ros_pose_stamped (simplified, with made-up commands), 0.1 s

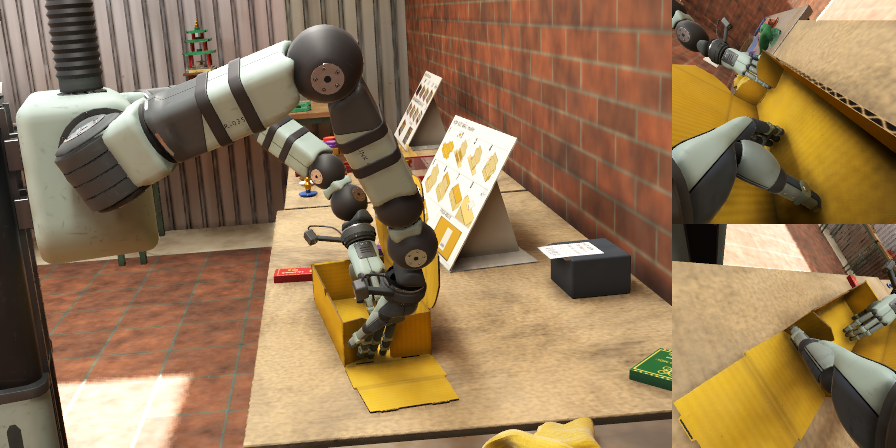R 423 -203 24, -5 -28 -96, -10 96 -28, 22, tips 46 87 62, 22 118 85, 4 125 90, -15 118 87. L 489 84 13, 3 -4 -100, 3 100 -4, 81, tips 12 10 103, 18 -89 104, 4 -88 105, -10 -90 102. Base. Camera 56 -1273 537, 26 93 -25, 95 -29 -7
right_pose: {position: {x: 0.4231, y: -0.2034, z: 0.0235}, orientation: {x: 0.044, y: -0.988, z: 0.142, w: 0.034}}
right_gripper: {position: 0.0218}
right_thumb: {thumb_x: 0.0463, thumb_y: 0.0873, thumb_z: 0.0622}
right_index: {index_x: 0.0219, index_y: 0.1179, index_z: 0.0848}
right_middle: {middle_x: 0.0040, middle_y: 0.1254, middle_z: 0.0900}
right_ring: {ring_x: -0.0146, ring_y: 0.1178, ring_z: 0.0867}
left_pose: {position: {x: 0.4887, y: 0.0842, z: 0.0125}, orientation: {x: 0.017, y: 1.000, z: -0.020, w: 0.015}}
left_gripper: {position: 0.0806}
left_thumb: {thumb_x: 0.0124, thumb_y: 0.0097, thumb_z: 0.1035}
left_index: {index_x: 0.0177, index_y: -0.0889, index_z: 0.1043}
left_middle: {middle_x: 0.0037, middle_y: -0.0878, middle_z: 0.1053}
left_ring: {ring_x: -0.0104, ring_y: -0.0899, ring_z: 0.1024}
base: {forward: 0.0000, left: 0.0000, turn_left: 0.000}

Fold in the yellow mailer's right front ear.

right_pose: {position: {x: 0.4200, y: -0.1771, z: 0.0229}, orientation: {x: 0.067, y: -0.987, z: 0.143, w: 0.041}}
right_gripper: {position: 0.0228}
right_thumb: {thumb_x: 0.0466, thumb_y: 0.0868, thumb_z: 0.0626}
right_index: {index_x: 0.0221, index_y: 0.1202, index_z: 0.0815}
right_middle: {middle_x: 0.0028, middle_y: 0.1291, middle_z: 0.0843}
right_ring: {ring_x: -0.0146, ring_y: 0.1218, ring_z: 0.0817}
left_pose: {position: {x: 0.4864, y: 0.0883, z: -0.0041}, orientation: {x: 0.017, y: 1.000, z: -0.019, w: 0.008}}
left_gripper: {position: 0.0707}
left_thumb: {thumb_x: 0.0114, thumb_y: -0.0093, thumb_z: 0.1065}
left_index: {index_x: 0.0177, index_y: -0.0890, index_z: 0.1043}
left_middle: {middle_x: 0.0027, middle_y: -0.0778, middle_z: 0.1073}
left_ring: {ring_x: -0.0103, ring_y: -0.0899, ring_z: 0.1024}
